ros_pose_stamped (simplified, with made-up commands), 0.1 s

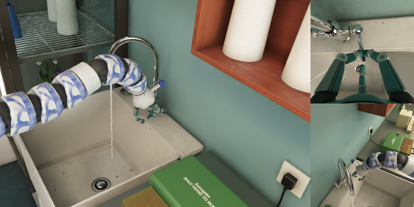R 895 302 930, 39 24 -89, -10 -95 -30, 24, tips 0 -7 147, 6 4 146, -40 23 147. Camera 667 -669 1650, 20 81 -56, 98 -20 7
pose: {position: {x: 0.8951, y: 0.3018, z: 0.9301}, orientation: {x: -0.969, y: 0.078, z: -0.189, w: 0.142}}
gripper: {position: 0.0242}
thumb: {thumb_x: 0.0000, thumb_y: -0.0065, thumb_z: 0.1466}
index: {index_x: 0.0061, index_y: 0.0039, index_z: 0.1458}
middle: {middle_x: -0.0403, middle_y: 0.0234, middle_z: 0.1467}

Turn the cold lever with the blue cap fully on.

pose: {position: {x: 0.8942, y: 0.3013, z: 0.9194}, orientation: {x: -0.971, y: 0.078, z: -0.182, w: 0.137}}
gripper: {position: 0.0098}
thumb: {thumb_x: 0.0000, thumb_y: -0.0036, thumb_z: 0.1436}
index: {index_x: 0.0031, index_y: 0.0014, index_z: 0.1428}
middle: {middle_x: -0.0406, middle_y: 0.0235, middle_z: 0.1468}
